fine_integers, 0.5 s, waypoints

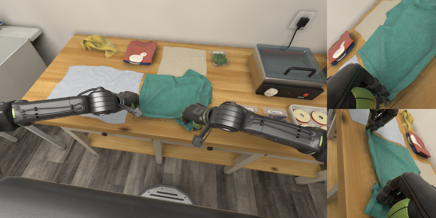R 405 -58 876, 8 -7 -99, 64 77 0, 30, tips 15 24 124, 21 69 125, 4 69 125, -13 70 121, -27 72 109. L 432 181 879, 0 -1 -100, -98 21 0, 0, tips 16 -44 125, 21 -56 127, 4 -46 125, -12 -47 122, -28 -49 110. Base. Head 8 56. Camera 106 11 1427, 55 8 -83, 14 -99 0
40468,-5791,87578,10371,28620,-592,2986,1483,2437,12445,2085,6926,12526,368,6922,12540,-1290,6980,12113,-2716,7152,10935,43224,18142,87874,19688,-24369,99,0,1622,-4383,12488,2113,-5601,12701,393,-4566,12483,-1231,-4695,12188,-2798,-4868,10951,0,0,0,1405,9765

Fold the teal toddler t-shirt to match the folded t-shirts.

40531,-5851,85421,10347,28566,-622,3033,1471,2399,12416,2083,6944,12530,364,6939,12546,-1293,6974,12116,-2709,7137,10934,43232,18145,87871,19686,-24367,93,0,2144,-8718,9701,1900,-2720,11277,525,-3420,11808,-1230,-4768,12186,-2788,-4908,10950,0,-3,0,1386,9765
